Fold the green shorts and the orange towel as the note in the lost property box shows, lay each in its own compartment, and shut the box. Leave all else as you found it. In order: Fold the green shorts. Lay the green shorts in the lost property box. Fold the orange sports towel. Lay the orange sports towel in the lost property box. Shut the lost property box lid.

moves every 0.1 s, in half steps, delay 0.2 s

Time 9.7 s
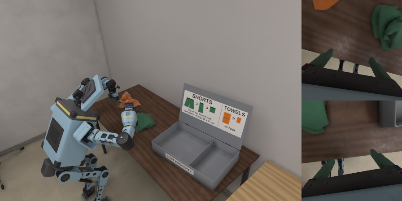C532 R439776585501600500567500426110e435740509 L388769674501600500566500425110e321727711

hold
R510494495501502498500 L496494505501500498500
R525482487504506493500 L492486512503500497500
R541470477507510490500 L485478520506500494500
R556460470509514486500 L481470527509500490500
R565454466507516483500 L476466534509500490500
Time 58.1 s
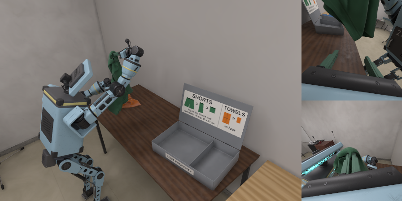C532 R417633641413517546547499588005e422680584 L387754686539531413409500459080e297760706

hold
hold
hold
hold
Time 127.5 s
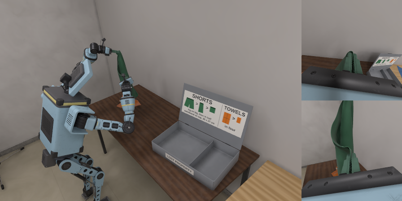C532 R431697665492507599593463510003e433751560 L417649695587536533539492408004e320683700

R526482485494498486500 L502508501523520505500
R526480485495498484500 L502508501522520503500
R526480485495496484500 L504508499523520501500
R526480485495496484500 L504508499523520501500
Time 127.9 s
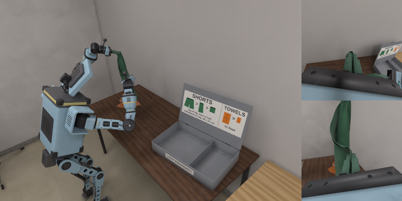C532 R436693662492513599589455513003e436744558 L418651695589536527525510404004e318686702

R528478486495498484500 L504508499524520504500
R528478484495498484500 L504508499524520504500
R528478484495496484500 L504510501524520504500
R528476484495496484500 L504512501522520503500
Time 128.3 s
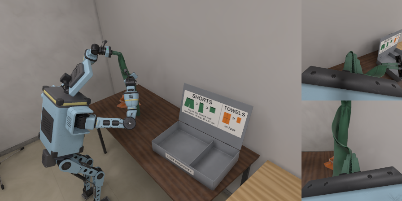C532 R442688659492518598582445517003e438738557 L419652695592534520510528405004e317689705

R528476484494498486500 L504510501522520503500
R528476484495498484500 L504510501525522502500
R530476484495496484500 L504510501525522502500
R531476483495496484500 L504512501522520503500
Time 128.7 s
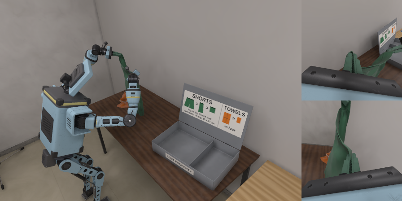C532 R448683655491524597574437522003e440731557 L420655695594533511495545411004e315691707

R531474483495498484500 L504512501522520503500
R533474483495498484500 L504514501524520504500e495502503
R533474483495498484500 L503512503524520504500
R533472481495498484500 L503512503523520501500
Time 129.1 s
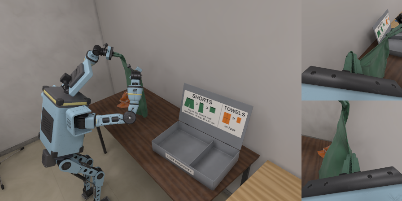C532 R455678652492529595565429527003e440723557 L421658695594534502480560422004e315693708

R534474479492498485500 L505516504522520503500
R534472479494498486500 L504514506524518504500
R536470478495498484500 L502512507524518504500
R536470480495498484500 L501514504524520504500
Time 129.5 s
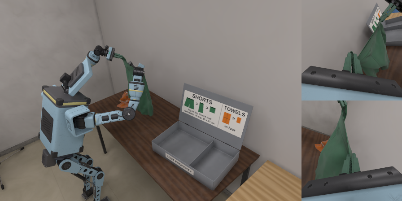C532 R462672648493534594556424532003e440715558 L422661696593536494468571438004e315694708

R534470479495498484500 L502514507524518504500
R529476482496498486500 L501514509520514502500
R521482486497498491500 L501510504514510502500
R514490490 L498504506508504502500
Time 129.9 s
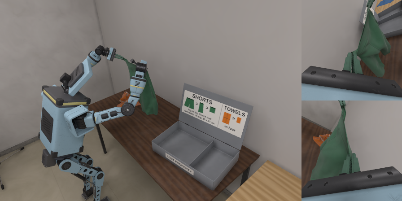C532 R469667645495539592545419537003e440706559 L423664696591539487459580456004e317695707

R506494494501502498500
hold
L496500507500498500500
hold
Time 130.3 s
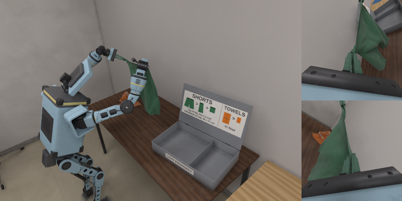C532 R470665644496540591543418538003e439704559 L424665696590540485457582462004e317695707

hold
hold
hold
hold
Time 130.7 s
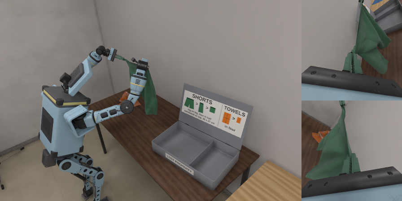C532 R470665644496540591543418538003e439704559 L424665696591540485458582462004e317696707

hold
hold
hold
hold
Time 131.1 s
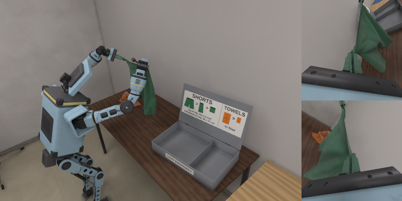C532 R470665644496540591543418538003e439704559 L424665696591540485458582462004e317696707

hold
hold
hold
hold
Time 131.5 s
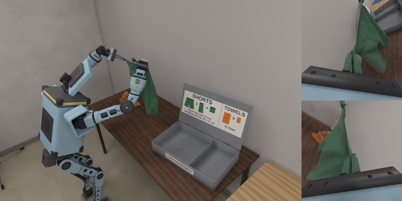C532 R470665644496540591543418538003e439704559 L424665696591540485458582462004e317696707

hold
hold
hold
hold
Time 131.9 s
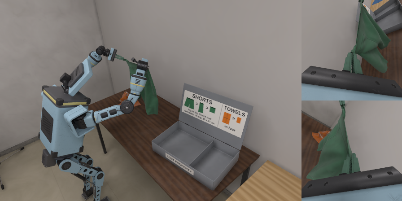C532 R470665644496540591543418538003e439704559 L424665696591540485458582462004e317696707

hold
hold
hold
hold
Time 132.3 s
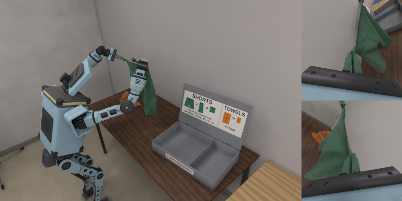C532 R470665644496540591543418538003e439704559 L424665696591540485458582462004e317696707

hold
hold
hold
hold
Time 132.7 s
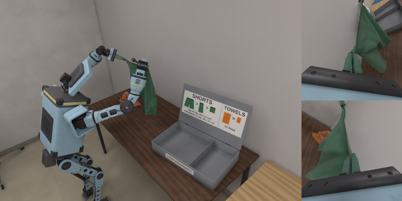C532 R470665644496540591543418538003e439704559 L424665696591540485458582462004e317696707

hold
hold
hold
hold
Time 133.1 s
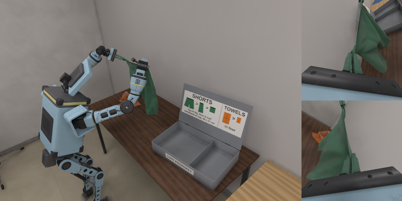C532 R470665644496540591543418538003e439704559 L424665696591540485458582462004e317696707

hold
hold
hold
hold
